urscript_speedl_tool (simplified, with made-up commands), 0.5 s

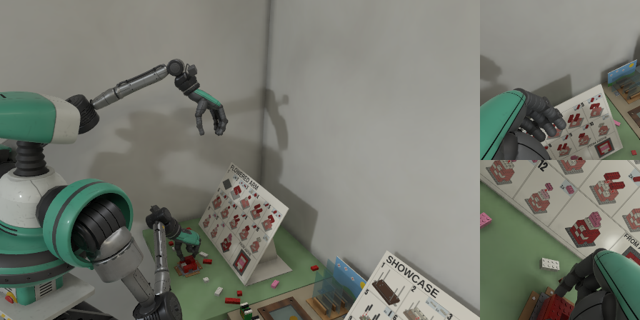R -156 840 1124, 0 100 2, 87 -1 49, 16, tips 15 25 124, 16 67 125, 7 45 63, -10 43 55, -22 42 51. L -79 379 1147, 5 94 -35, -91 -11 -40, 45, tips 15 -17 124, 21 -77 125, 4 -77 125, -13 -77 122, -28 -80 109. Base. Camera 878, 1 38 92, 100 -3 0

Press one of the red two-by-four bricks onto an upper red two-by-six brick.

right: speedl(in_tool([0.000, 0.003, -0.018, 0.00, 0.00, 0.00]), a=5)
right: rq_move(196)
right: set_thumb([0.000, -0.020, 0.002])
right: set_index([-0.001, 0.024, 0.002])
right: set_middle([0.000, 0.000, 0.000])
right: set_ring([0.000, 0.000, 0.000])
right: set_little([0.000, 0.000, 0.000])
left: speedl(in_tool([0.000, 0.000, 0.000, 0.00, 0.00, 0.00]), a=5)
left: rq_move(135)
left: set_thumb([0.000, 0.000, 0.000])
left: set_index([0.000, 0.000, 0.000])
left: set_middle([0.000, 0.000, 0.000])
left: set_ring([0.000, 0.000, 0.000])
left: set_little([0.000, 0.000, 0.000])
set_base([0.000, 0.000, 0.000])
